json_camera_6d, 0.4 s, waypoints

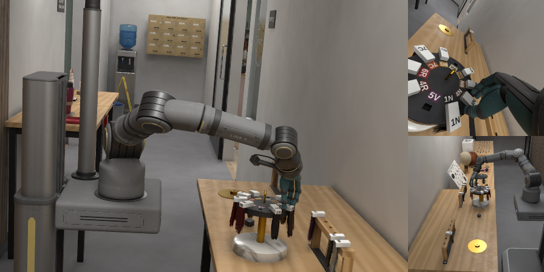R 223 178 1448, -8 97 23, 53 -16 83, 26, tips 12 19 105, 18 59 106, 4 58 105. Base. Camera 594, 8 -98 -19
{"arm": {"position": [0.223, 0.178, 1.448], "rotation": [-0.842, -0.195, 0.503, 0.533, -0.155, 0.832], "gripper": 0.026, "thumb": [0.012, 0.019, 0.105], "index": [0.018, 0.059, 0.106], "middle": [0.004, 0.058, 0.105]}, "base": [0.000, 0.000, 0.000]}

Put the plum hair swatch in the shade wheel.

{"arm": {"position": [0.224, 0.161, 1.445], "rotation": [-0.838, -0.197, 0.508, 0.538, -0.153, 0.829], "gripper": 0.027, "thumb": [0.012, 0.020, 0.105], "index": [0.019, 0.058, 0.106], "middle": [0.004, 0.059, 0.105]}, "base": [0.000, 0.000, 0.000]}
